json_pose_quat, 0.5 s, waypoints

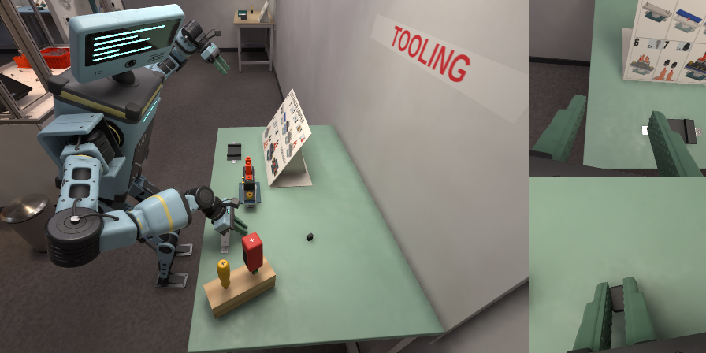R 508 -365 879, 62 1 -79, 3 -100 2, 12. L 427 350 1186, 64 -10 -76, -15 -99 0, 58. Base. Camera 544 -894 1590, 5 75 -66, 100 -5 1
{"right": {"position": [0.508, -0.365, 0.879], "rotation": [0.003, 0.945, 0.019, 0.327], "gripper": 0.012}, "left": {"position": [0.427, 0.350, 1.186], "rotation": [0.027, 0.935, -0.068, 0.347], "gripper": 0.058}, "base": [0.000, 0.000, 0.000]}

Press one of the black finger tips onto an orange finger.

{"right": {"position": [0.495, -0.263, 1.019], "rotation": [0.004, 0.947, 0.015, 0.322], "gripper": 0.000}}
